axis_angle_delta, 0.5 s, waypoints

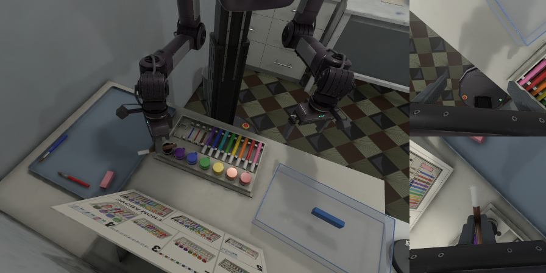R 390 -378 82, 23 -12 -96, -96 -18 -21, 11. L 434 95 98, 0 0 -100, 0 -100 0, 110. Base. Camera 780 -326 670, -56 14 -82, 22 98 2

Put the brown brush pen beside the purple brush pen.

right position: -3.4 12.7 -0.9; rotation: 0.00 0.31 0.95 37.1; gripper: 0.0
left position: -0.1 0.1 0.0; rotation: -0.71 -0.70 0.04 0.1
base: 0.0 0.0 0.0
